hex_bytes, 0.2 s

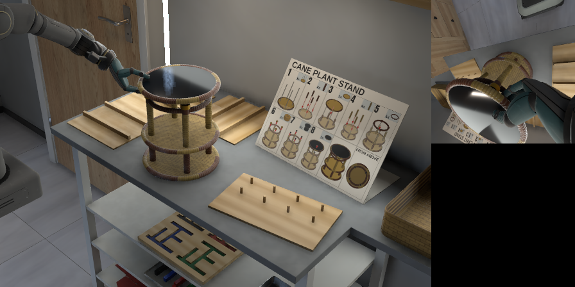R -194 736 1499, 98 -4 -18, 4 100 -1, 18, tips 12 27 103, 18 58 106, 2 57 106. Base. Camera 1005, 0 53 84, 100 -1 0

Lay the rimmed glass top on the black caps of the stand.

7FE80B7CF7D48007FD8477FB7C58078008237FD80081F7FC800800800
